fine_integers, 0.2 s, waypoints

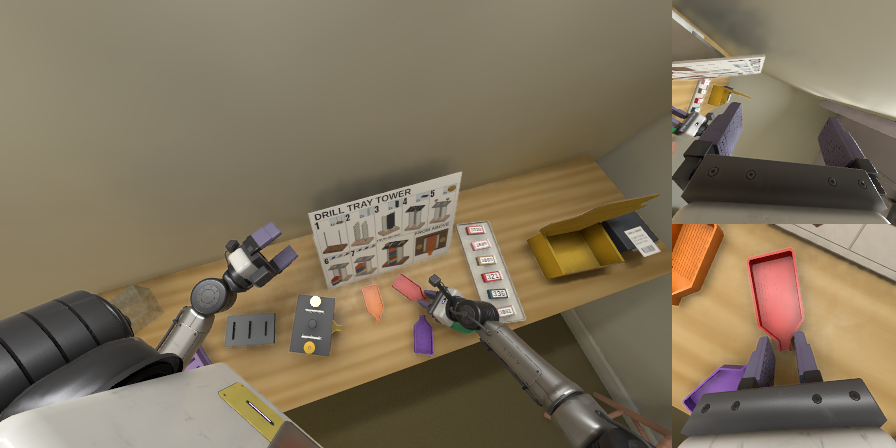R 448 -150 23, 3 52 -86, 100 -5 0, 27. L 293 235 317, 96 -26 4, 3 27 96, 94. Base. Camera 208 33 866, 32 22 -92, 56 -83 0
44756,-14987,2295,-19719,-18658,-5477,2674,29303,23546,31704,11172,11280,8157,9400,0,0,0

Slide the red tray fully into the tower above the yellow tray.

44797,-14939,2263,-19739,-18660,-5480,0,29318,23538,31706,11172,11276,8156,9400,7,-3,0
